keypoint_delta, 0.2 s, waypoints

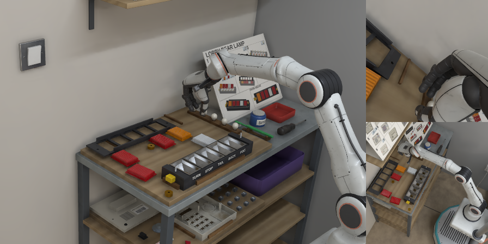R 122 879 1890, 16 96 23, -65 -7 76, 27, tips 21 42 176, 33 90 178, 9 91 178, -14 57 94, -30 55 85. Camera 969, 3 45 89, 100 -7 0

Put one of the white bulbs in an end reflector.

R493502555503500499498498506t500500500i500500500m500500500r500500500l500500499
